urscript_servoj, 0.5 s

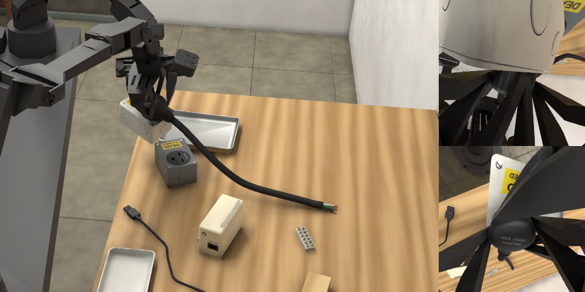R joints 55 31 63 -3 75 70, 383 -30 171, 16 13 -98, 24 96 17, 54. L joints 45 24 94 -95 -36 80, 384 -28 179, 7 -90 -43, 99 10 -5, 54. Camera 379 -1346 1035, 9 80 -59, 100 -9 4
servoj([0.9576, 0.5375, 1.0913, -0.0559, 1.3083, 1.2180]) # right
rq_move(46) # right
servoj([0.7926, 0.4239, 1.6407, -1.6645, -0.6238, 1.3910]) # left
rq_move(46) # left

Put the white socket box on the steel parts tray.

servoj([0.9575, 0.5261, 1.0914, -0.0559, 1.3072, 1.2215]) # right
rq_move(0) # right
servoj([0.7928, 0.4302, 1.6395, -1.6758, -0.6241, 1.3977]) # left
rq_move(85) # left
